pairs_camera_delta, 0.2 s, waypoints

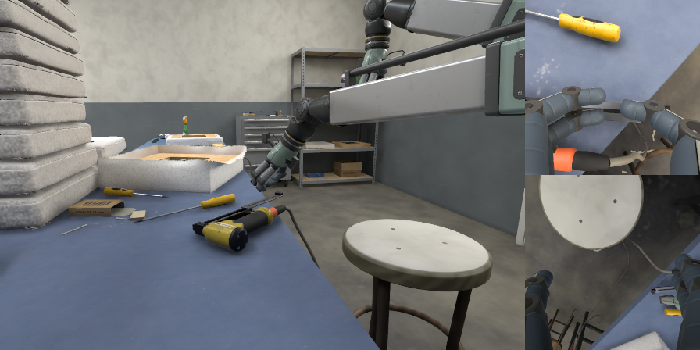R 296 -178 833, 0 98 20, -66 15 -74, 126, tips 0 -75 146, 12 74 147, -12 74 147. L 1 34 862, -47 75 47, 61 -11 78, 13, tips 0 16 130, 12 -14 131, -12 -14 131. Camera 273, -1 -98 -20

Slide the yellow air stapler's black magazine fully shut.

R: position x=+0 y=+0 z=-1 rotation rx=+0.1 ry=-0.7 rz=-0.2 | L: position x=+1 y=+1 z=+0 rotation rx=-0.5 ry=+0.3 rz=+0.5 grip=+57 thumb thumb_x=+0 thumb_y=+40 thumb_z=+11 index index_x=+0 index_y=-40 index_z=+13 middle middle_x=+0 middle_y=-40 middle_z=+13
